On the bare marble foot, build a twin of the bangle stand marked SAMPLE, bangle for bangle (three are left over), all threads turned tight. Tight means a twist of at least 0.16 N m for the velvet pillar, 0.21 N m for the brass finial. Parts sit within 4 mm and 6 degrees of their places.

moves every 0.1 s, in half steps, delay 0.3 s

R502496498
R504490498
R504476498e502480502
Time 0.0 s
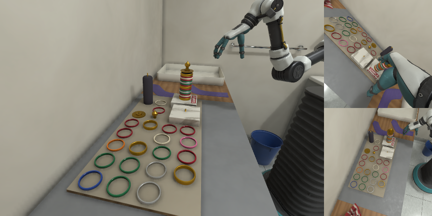C527 R580531445500600500400500497096t515488623i521606624m504606625r487607622l472604602e649545438

R504460498500500502500e506462504
R504442498e508444504
R504436498e506438506
R504438498e504438506
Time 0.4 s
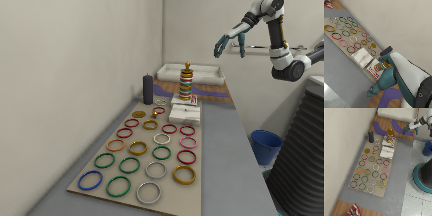C527 R581529445500600500400500497096t515488623i521606624m504606625r487607622l472604602e649544438

R502442498e504442506
R500452498e506450504
R500452498e506450504
R502456498e506452504
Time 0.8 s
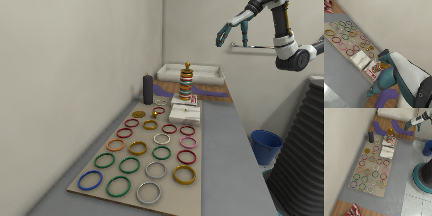C527 R581517445499600500400499497096t515488623i521606624m504606625r487607622l472604602e650533439

R502454498e506452504
R502460498e506456504
R502470498e508464502
hold
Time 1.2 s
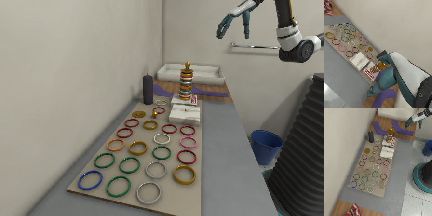C527 R581509445499600500400499497096t515488623i521606624m504606625r487607622l472604602e651523439

hold
hold
R500496496500500500500
hold
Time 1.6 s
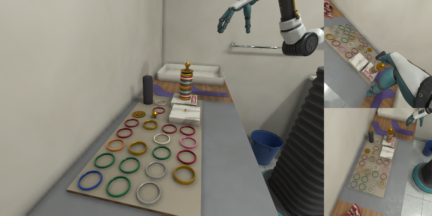C527 R581504445499600500400499497096t515488623i521606624m504606625r487607622l472604602e653517439

hold
R504494498 B503499504
B509498515
B518496529
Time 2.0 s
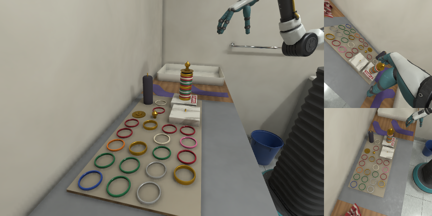C527 R580505445500600500400500497096t515488623i521606624m504606625r487607622l472604602e653517439

B526494542
B533493553
B539492562
B544491570
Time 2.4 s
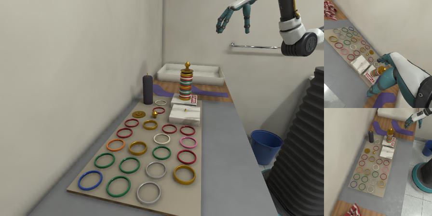C527 R576504438499600499400499491096t515488623i521606624m504606625r487607622l472604602e648517437

B546491573
B546491574
B546491573
B542492568
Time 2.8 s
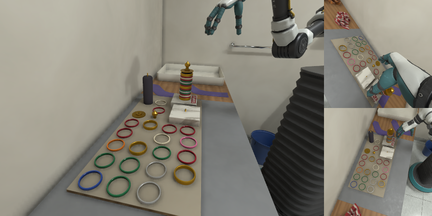C527 R555505408500600499404500471096t515488623i521606624m504606625r487607622l472604602e627517421

B537493559
B530494548
B523495537
B515496524
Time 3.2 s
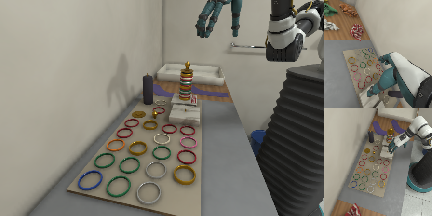C527 R544505379500600500411500455096t515488623i521606624m504606625r487607622l472604602e614517407

hold
hold
hold
hold
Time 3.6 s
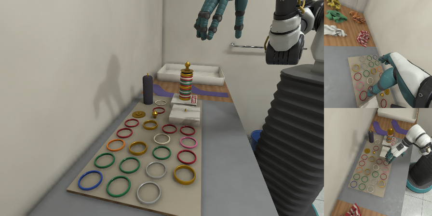C527 R541505363500600500415500447096t515488623i521606624m504606625r487607622l472604602e607517395

hold
R496500500t500501500i500499500m500499500r500499500l500499500
R491498518500502500500t500505501i500495501m500495500r500495500l500497502
R484498541t500504501i500494501
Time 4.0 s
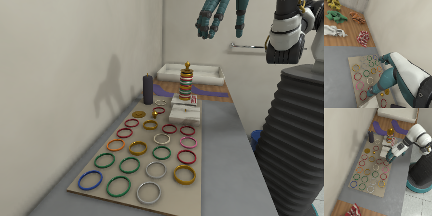C527 R541504364500600499415499447096t515488623i521606624m504606625r487607622l472604602e606517395

R473514567500504500500t500507501i500493501m500495500r500495500
R464534584500504500500m500495500r500495500l500498501
R456552592500504500500t500504501i500499500m500499500l500496502
R453556594500504500500t500510501i500496500m500498500
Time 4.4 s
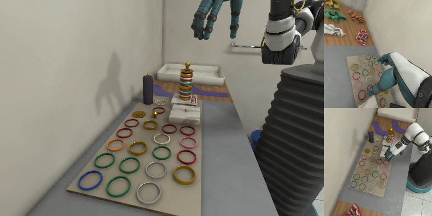C527 R538505370500600499415500448092t515493624i521599625m504601625r488601622l472602604e602519400

R451554595500504500500t500503500i500499500
R453552594500504500500t500507501i500497501m500497500
R453550596500504500500t500495499i500502500m500498500
R451548599m500499500
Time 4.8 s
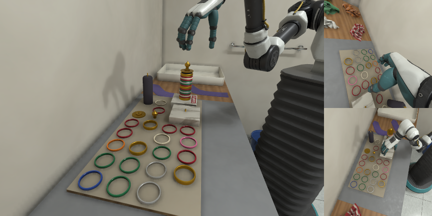C527 R528516388500600499413500450080t515502625i521595626m504599625r488598622l472598606e595528415

R449544601500504502500
R447542601500504502500
R449540601500506500500
R449538601
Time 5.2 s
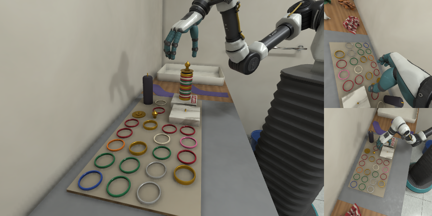C527 R518526406500600500412500452084t515498625i521596626m504597625r488598622l472598606e590534435

R447536603500504500500
R447532603500504502500
R447532605500506502500
R447530603
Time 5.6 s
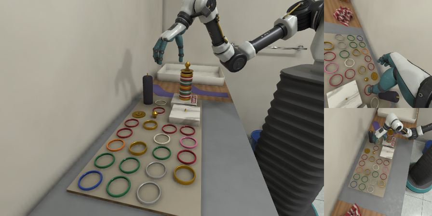C527 R509533422501600500411500454085t515497624i521597626m504597625r488598622l472598606e588535450

R447530605500504500500
R449530605500504500500
R449530605500506502500
R451530603
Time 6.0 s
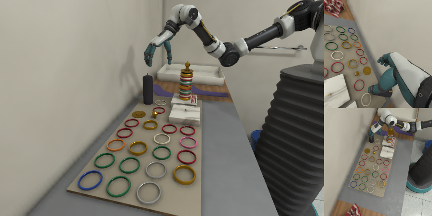C527 R498540442500600500410500456085t515497624i521597626m504597625r488598622l472598606e586532466

R453534600502506502500
R457538594
R466544574502504502500
R477542553500504502500
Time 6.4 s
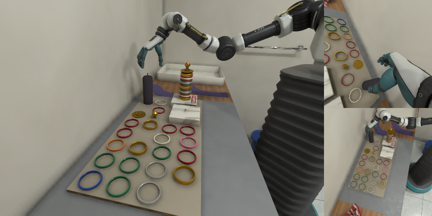C527 R488546462501600499409500459085t515497624i521597626m504597625r488598622l472598606e584526474

R491528526
R500510510
hold
hold
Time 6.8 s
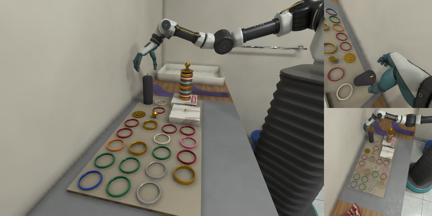C527 R481555475501600499408500462085t515497624i521597626m504597625r488598622l472598606e581518474

hold
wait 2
R508492496
hold
hold
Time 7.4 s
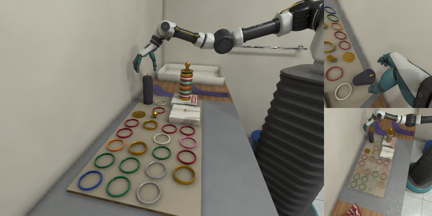C527 R480556476500600500408500462085t515497624i521597626m504597625r488598622l472598606e580517474

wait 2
Rt500499500i500501500r500499500
Rt500496500i501504500m501503500r500483499l501494502
Rt500493499i502506499m501506500r501456485l503473503
Rt500492499i502507499m502508500r502447460l507445485
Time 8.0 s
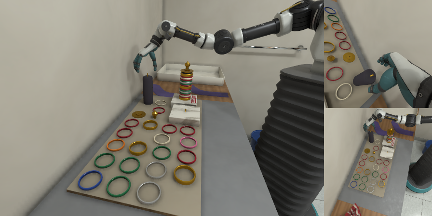C527 R481555475500600500408500462085t515497624i521597626m504597625r488598622l472598606e581518474

Ri502505499m502507500r502463451l506448458
Rm501504500r501486464l502472454
Rr501497485
Rr500500496l501501491
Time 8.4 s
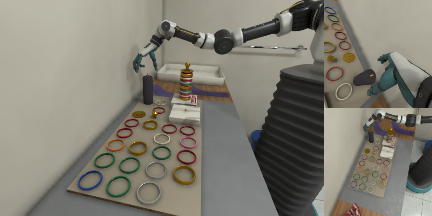C527 R481555475500600500408500462096t515488623i523605624m506605625r489542585l478543592e581518474

R506498500t500508501i500496501m500496500r500500495l501500496
R508514500t500509501i500488501m500488500
R508534500t500508501i500488501
R508548500t500506500i500496500m500495500
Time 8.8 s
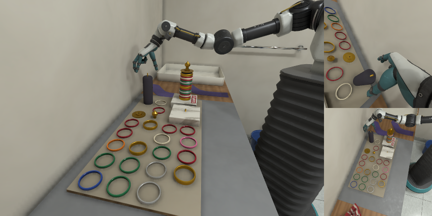C527 R481555475500600500408500462096t515490623i524605625m506605625r490540569l479538562e581518474

R506550500t500503500i500501500
R506542500t500507501i500498500m500497500r500500499l500500499
R506534498t500505500i500498500r501500500l501500500
R506522498t500512500i500490500m500488500l500500501
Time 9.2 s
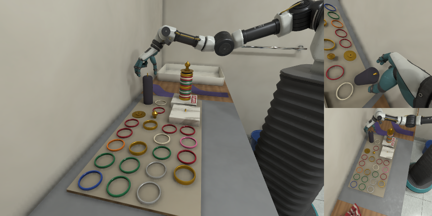C527 R481562475500600500408500462081t515499624i524595626m506595625r490540566l479539560e582520474

R506516498t500510500i500490500m500488500l500500501
Rt500511500i500490500m500488500
Rt500498500i500489500m500490500r499500500
Ri500496500m500495500
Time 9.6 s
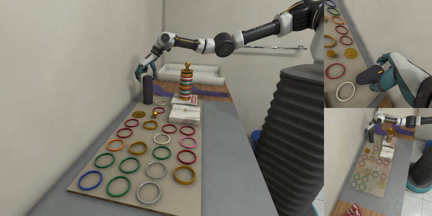C527 R481569475500600500408500462066t515508625i524589626m506588626r491540566l479539560e582521473

Ri500495500m500501500
Rt500507499i500498499m500499499l500500499
Rt501519499i499492499m500492498r500501498l500500498
R506496500t502530495i499487497m500485496r500500497l501500497
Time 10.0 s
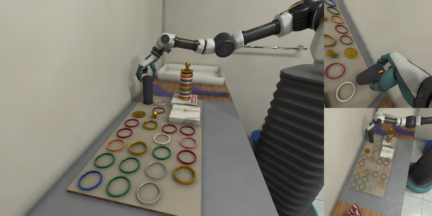C527 R481570475500600500408500462056t515508625i524578626m506579626r490540566l479539560e582521473

Rt502531494i498484497m500485496
Rt502532493i498482496m500483495r500500497l501501497
R504492498t502531494i498483497m500484496r500500497
R504486498t502529494m500485496l501501498
R504476498t502527495i499485498m500487497r500500497l500500498
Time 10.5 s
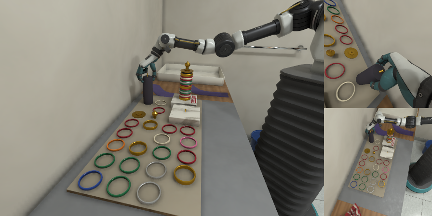C527 R481570476500600500408500462050t515512624i524577625m506577625r490540564l479539557e582521473

R506464500t502525496i499487498m500488497l500500498
R512454495500494500500t502523496m500489497r500501497l500500498
R523446483500482500500t502521497i498488498m499490497l500501498
R534448466500468500500t501519497i498489498r500501498l500501498
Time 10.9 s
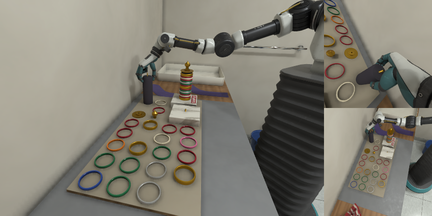C527 R481568475500600500408500462050t515511624i524577626m506576625r490540560l479540554e582521473

R546460454500460500500t501519498m500491498r500501498
R551472445500458500500l500501499
R555478441500458500500t501521497m500490498r500501499
R553478439500460500500t502523497i499489498r499502499
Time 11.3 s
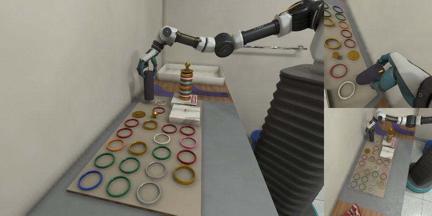C527 R484561473500600500412500453051t515511624i524577626m506576625r490541558l478541552e583522476

R553478439500458500500i499488498
R551478439498458500500m500490497
R551478439498458498500
R549478442498458498500t501523497
